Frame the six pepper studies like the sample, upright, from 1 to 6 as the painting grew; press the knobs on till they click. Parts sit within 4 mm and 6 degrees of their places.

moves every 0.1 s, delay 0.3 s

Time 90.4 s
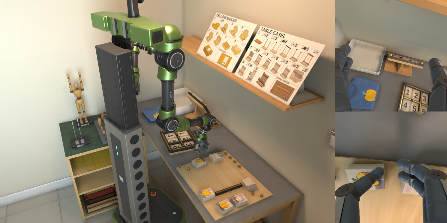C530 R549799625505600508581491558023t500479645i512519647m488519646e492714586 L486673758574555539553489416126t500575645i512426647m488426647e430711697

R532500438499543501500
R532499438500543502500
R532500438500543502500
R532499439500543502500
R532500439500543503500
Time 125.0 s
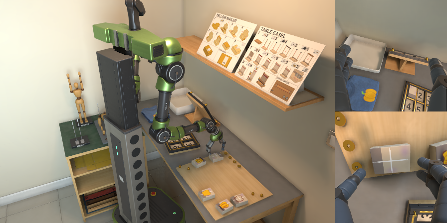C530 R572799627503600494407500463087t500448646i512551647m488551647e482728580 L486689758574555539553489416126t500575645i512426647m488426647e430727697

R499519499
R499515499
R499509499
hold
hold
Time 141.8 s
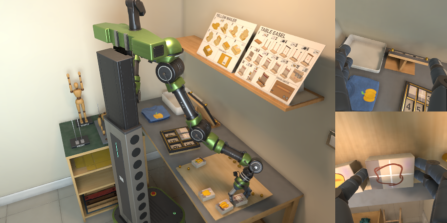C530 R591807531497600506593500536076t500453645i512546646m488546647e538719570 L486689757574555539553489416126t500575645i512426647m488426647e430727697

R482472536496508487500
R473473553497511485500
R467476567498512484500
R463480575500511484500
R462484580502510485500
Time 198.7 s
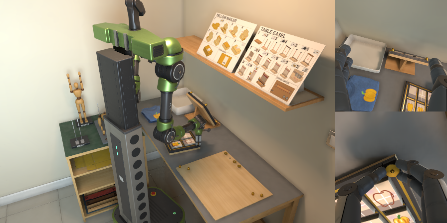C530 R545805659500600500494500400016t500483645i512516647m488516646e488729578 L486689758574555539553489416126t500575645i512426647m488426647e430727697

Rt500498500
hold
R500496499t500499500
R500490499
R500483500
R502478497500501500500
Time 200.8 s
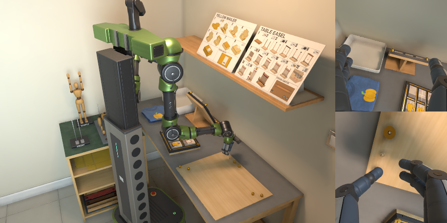C530 R593798621500600501436500423027t500477645i512521647m488521646e497730590 L486689758574555539553489416126t500575645i512426647m488426647e430727697

hold
R502501497500501499500
hold
hold
hold
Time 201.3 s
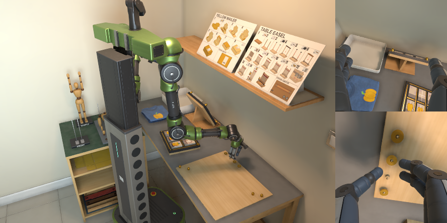C530 R602801614499600500427499432027t500477645i512521647m488521646e505730591 L486689757574555539553489416126t500575645i512426647m488426647e430727697

hold
hold
R499500500
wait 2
R499509500
R499519499
R500525499
R500525499
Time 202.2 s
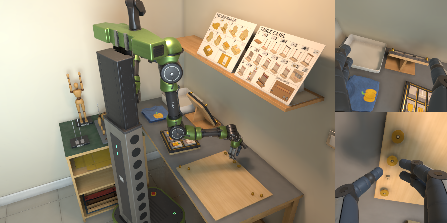C530 R602801614500600500427500432027t500477645i512521647m488521646e505730591 L486689758574555539553489416126t500575645i512426647m488426647e430727697

R500520499
R499515500
R499509499
R499505500
hold
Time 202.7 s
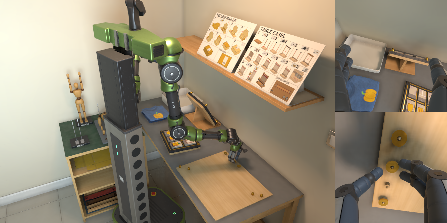C530 R602810614500600500427500432027t500477645i512521647m488521646e507729591 L486689758574555539553489416126t500575645i512426647m488426647e430727697

Rt500504500i500495500m500496500
Ri500494500m500495500
Rt500504500
Rt500504500i500494500m500495500
Rt500504500i500499499m500495500
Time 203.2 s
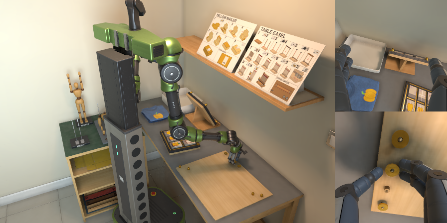C530 R602811614500600500427500432025t500478645i512521647m488521646e508729591 L486689758574555539553489416126t500575645i512426647m488426647e430727697

Rt500499500m500495500
Rt500501500i500497499m500499500
Rt500504499i500494499m500498499
Rt500508497i500492498m500496498
Rt500508497m500495498
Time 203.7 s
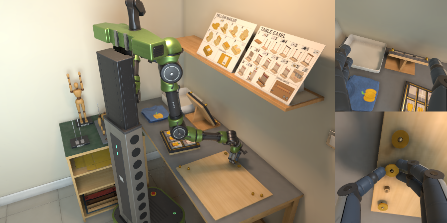C530 R602811614500600500427500432017t500482646i512517647m488514647e508729591 L486689757574555539553489416126t500575645i512426647m488426647e430727697

Rt500506498m500496499
hold
Rm500496498
Rt500506498
hold
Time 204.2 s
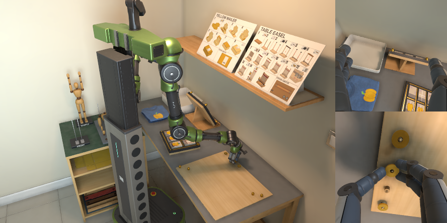C530 R602811614500600500427500432014t500484645i512515647m488514647e508729591 L486689758574555539553489416126t500575645i512426647m488426647e430727697

Ri500493498
hold
R499498499t500507498m500495499
R499494499
R498489499
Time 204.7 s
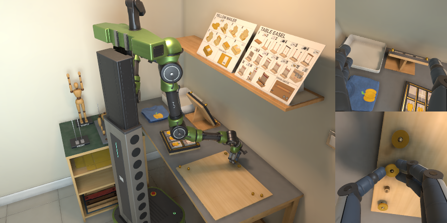C530 R602811614500600500427500432014t500484645i512515647m488514646e508729591 L486689758574555539553489416126t500575645i512426647m488426647e430727697

R492483502500499501500i500492497m500495498
R482479505500497502500t500507497
R465478510500493503500
R447480515500490505500t500508497m500495498
R432483520499487507500m500494498
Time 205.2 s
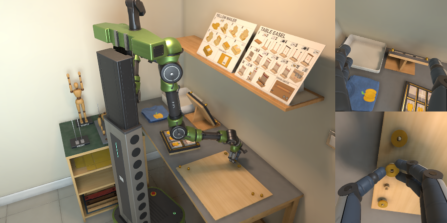C530 R601808614500600500427500431014t500484645i512515647m488514646e505730591 L486689758574555539553489416126t500575645i512426647m488426647e430727697

R422485523499485508500
R416487525498482508500
R414489525498480507500
R413490526498478506500
R412492526499476505500
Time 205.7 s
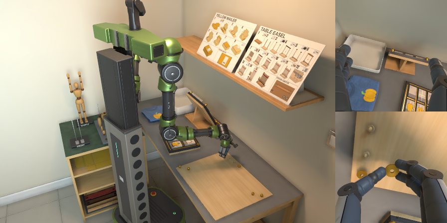C530 R579801621493600498439494421013t500484645i512515647m488514646e487729587 L486689758574555539553489416126t500575645i512426647m488426647e430727697

R412493526500473503500
R411494525500470502500
R411495525502466500500
R411496524503463498500
R413498524505460497500
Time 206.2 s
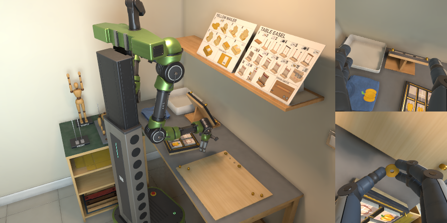C530 R545797630488599492467488406013t500484645i512515647m488514646e472724572 L486689758574555539553489416126t500575645i512426647m488426647e430727697

R417499522507460496500
R426501520508463497500
R436502517508467498500
R450504513507474499500
R463506510506481500500
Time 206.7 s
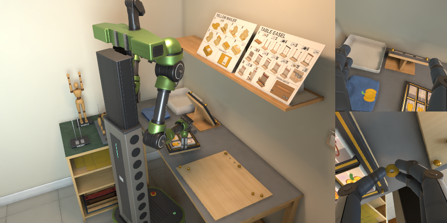C530 R511796639497600492516492402013t500484645i512515647m488514646e482719549 L486689758574555539553489416126t500575645i512426647m488426647e430727697

R477505506
hold
hold
R498501500501499500500
hold
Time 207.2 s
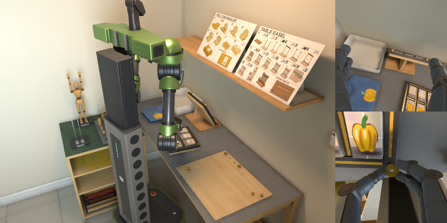C530 R495798644500600499544499410013t500484645i512515647m488514646e494719546 L486689758574555539553489416126t500575645i512426647m488426647e430727697

hold
hold
R500504499
R501508500
R501512500
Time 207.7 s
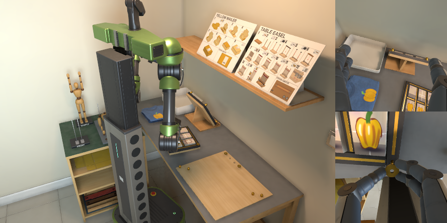C530 R494798644500600500545500411013t500484645i512515647m488514646e495719546 L486689758574555539553489416126t500575645i512426647m488426647e430727697

R500513500
R500511500
R500509500
R500506499
R500505499
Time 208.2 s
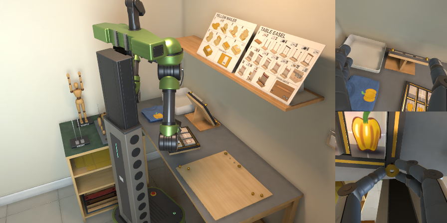C530 R495802644500600500545500411013t500484645i512515647m488514646e495719547 L486689758574555539553489416126t500575645i512426647m488426647e430727697

R499504499
R499503500
hold
R500501499
hold
